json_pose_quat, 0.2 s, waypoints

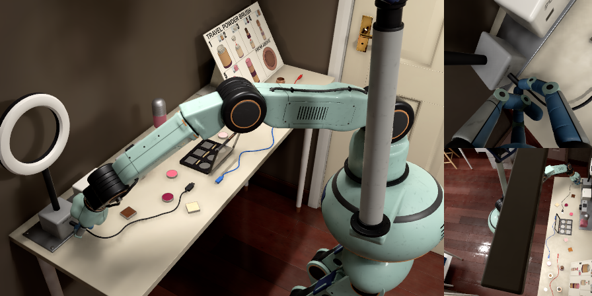R 581 503 181, 58 2 -82, -82 -5 -58, 15, tips 0 28 100, 6 5 143, -8 6 142. Base. Camera -201 1034 1084, 42 -68 -60, -85 -53 0
{"arm": {"position": [0.581, 0.503, 0.181], "rotation": [0.216, -0.691, 0.656, -0.212], "gripper": 0.015, "thumb": [0.000, 0.028, 0.100], "index": [0.006, 0.005, 0.143], "middle": [-0.008, 0.006, 0.142]}, "base": [0.000, 0.000, 0.000]}

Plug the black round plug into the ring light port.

{"arm": {"position": [0.582, 0.504, 0.179], "rotation": [0.220, -0.691, 0.655, -0.214], "gripper": 0.016, "index": [-0.009, -0.005, 0.132], "middle": [0.009, -0.005, 0.130]}, "base": [0.000, 0.000, -0.001]}
